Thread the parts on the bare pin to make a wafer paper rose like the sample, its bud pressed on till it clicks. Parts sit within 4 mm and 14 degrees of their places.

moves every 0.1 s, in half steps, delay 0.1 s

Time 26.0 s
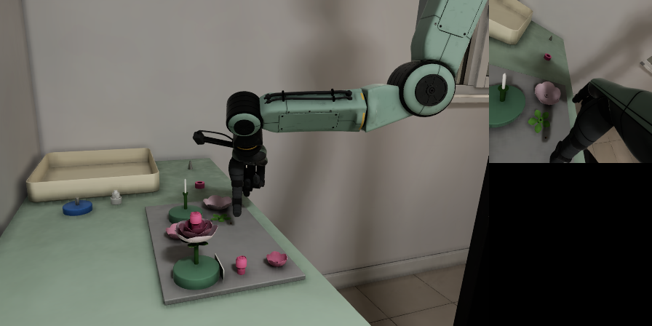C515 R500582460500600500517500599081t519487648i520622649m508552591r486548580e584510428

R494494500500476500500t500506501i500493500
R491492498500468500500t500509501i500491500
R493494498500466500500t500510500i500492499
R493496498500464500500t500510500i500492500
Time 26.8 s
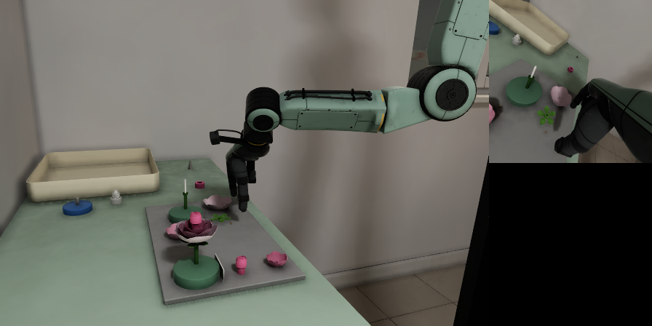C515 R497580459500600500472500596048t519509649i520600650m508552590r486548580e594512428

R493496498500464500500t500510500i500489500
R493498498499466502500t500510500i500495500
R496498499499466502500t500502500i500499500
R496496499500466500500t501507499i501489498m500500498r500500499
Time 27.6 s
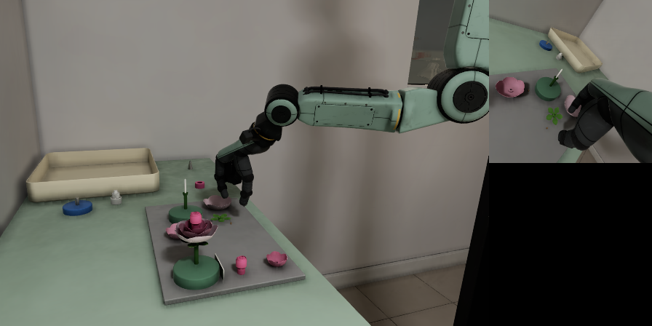C515 R494578458500600500426500567027t520523649i520587650m508552590r486548580e604513428

R495498497498466501500
R496498499500466500500m500500501r500500501
R494498500500466500500
R493498498500464500500
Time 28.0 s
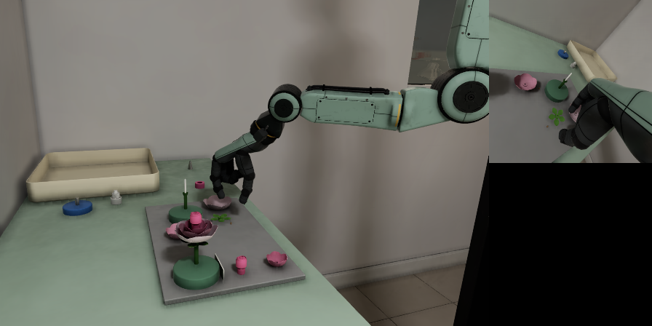C515 R493578458501600500411500545026t519525649i519587650m508553590r486548579e605513428

R494498500500464500500
R496498499498466501500
R496498499498466501500
R493498498500464500500
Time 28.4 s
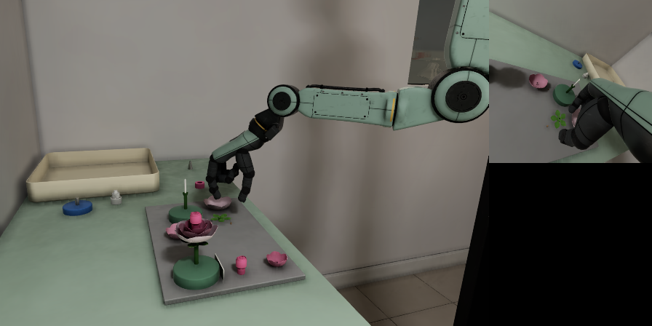C515 R492577458500600500402500520026t519525649i519587650m508552590r486548580e604512429

R493498498500464500500
R494500500500466500500
R494502500500466500500
R493500498498464501500
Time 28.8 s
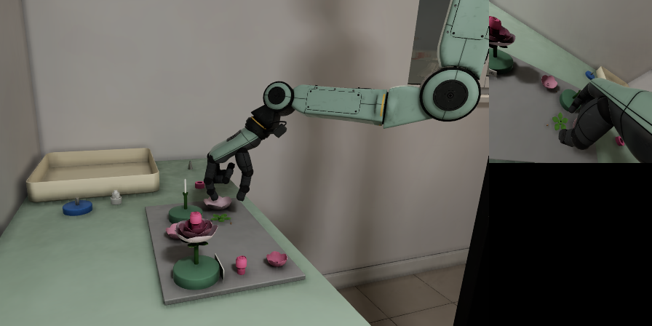C515 R490577457500600500400500492026t519525649i519587650m508552590r486548580e600512431

R493500498498464501500
R494502500500466500500
R496504499500466500500
R493506498500466500500
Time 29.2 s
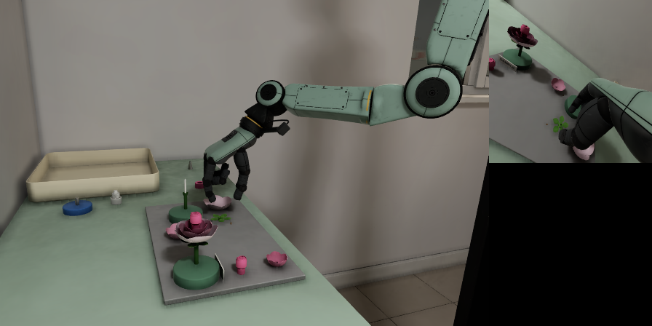C515 R489578457500600500406500466026t519525649i519587650m508552590r486548580e594511434

R496506499499466498500
R496506499499464498500
R496508499498464501500
R498510499498468501500
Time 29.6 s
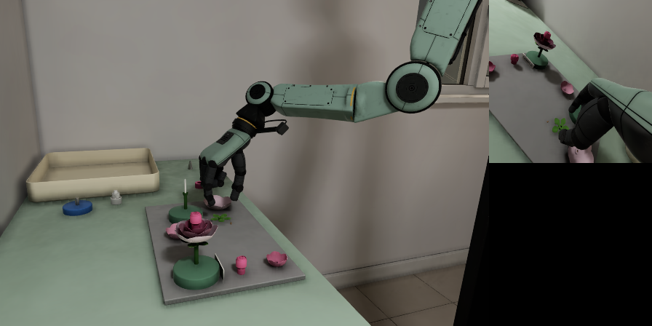C515 R488579457500600500419500442026t519525649i519587650m508552590r486548580e586510439

R500512500499472498500
R500510500499480498500
R500504500500490500500
R500500500
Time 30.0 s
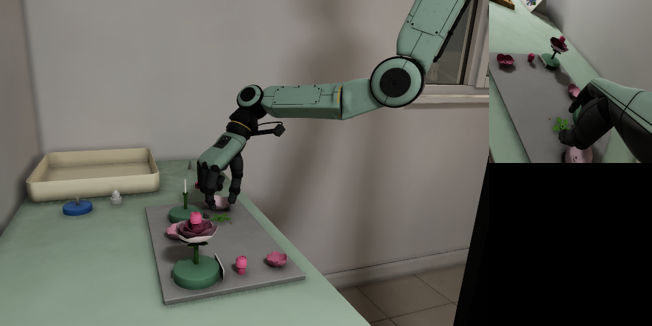C515 R488582457500600500431500427026t519525649i519587650m508552590r486548580e579507443

R500500500
hold
hold
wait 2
R502510499
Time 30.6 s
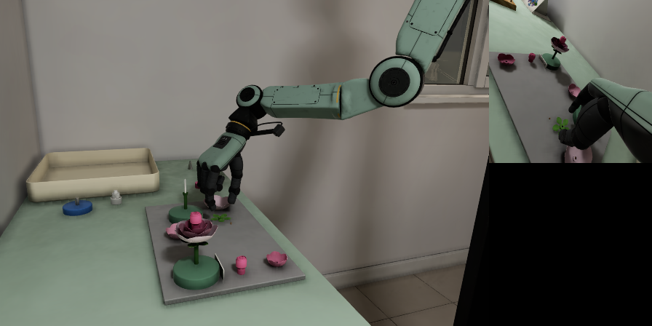C515 R488582457500600500431500427026t519525649i519587650m508552590r486548580e579507443

R502522499
R500528500
R500528500500502500500
R500524500
